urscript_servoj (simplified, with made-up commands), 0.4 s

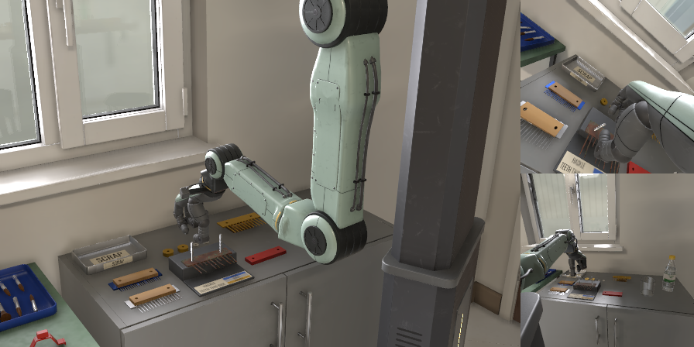R joints 22 -7 111 -3 -69 5, 496 -157 912, -2 2 -100, 89 -45 -3, 21, tips 22 28 129, 23 84 130, 8 52 89, -13 49 80. Torso joints 795. Base. Camera -319 1050 1653, 43 -83 -36, -88 -47 2
servoj([0.3856, -0.1257, 1.9362, -0.0474, -1.1964, 0.0917])
rq_move(208)
set_thumb([0.022, 0.028, 0.129])
set_index([0.023, 0.084, 0.130])
set_middle([0.008, 0.052, 0.089])
set_ring([-0.013, 0.049, 0.080])
set_torso([0.795])
set_base([0.000, 0.000, 0.0000])

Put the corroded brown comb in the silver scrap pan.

servoj([0.4987, -0.1162, 1.7978, 0.0164, -1.0667, -0.0289])
set_thumb([0.022, 0.027, 0.129])
set_ring([-0.013, 0.048, 0.079])
set_base([0.000, 0.000, 0.0005])
